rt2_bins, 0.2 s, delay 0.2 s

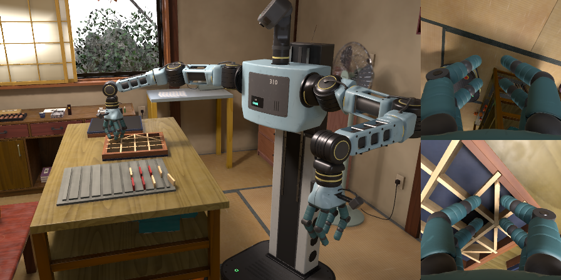R 424 -657 62, -1 2 -100, 30 -95 -3, 24, tips 19 -20 131, 19 20 131, -19 20 131, -19 -20 131. L 424 482 89, 0 5 -100, 99 -14 0, 24, tips 19 20 131, 19 -20 131, -19 -20 130, -19 21 131. Base. Camera 1133 915 587, -60 -74 -31, -77 63 0

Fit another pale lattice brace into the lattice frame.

0 127 129 121 129 128 128 199 128 128 128 128 128 128 128 128 128 128 128 128 128 128 128 128 128 128 199 128 128 128 128 128 128 128 128 128 128 128 128 128 128 128
